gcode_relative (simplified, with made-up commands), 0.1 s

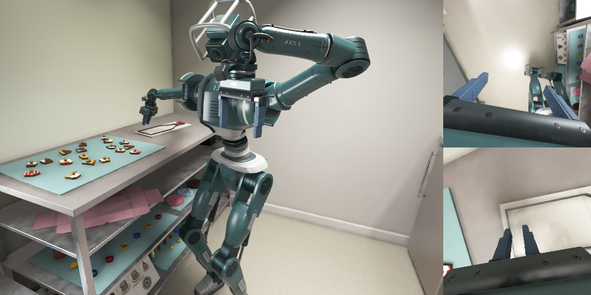R 65 -742 939, 11 -39 -92, -95 -30 1, 22. L 318 375 1180, 0 0 -100, 0 -100 0, 110. Base. Camera 755 809 1335, -62 -71 -32, -76 65 3

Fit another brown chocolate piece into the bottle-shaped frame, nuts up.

T1 G91 G1 X18.1 Y15.7 Z0.1 A-0.1 B0.1 C4.3 S21.9
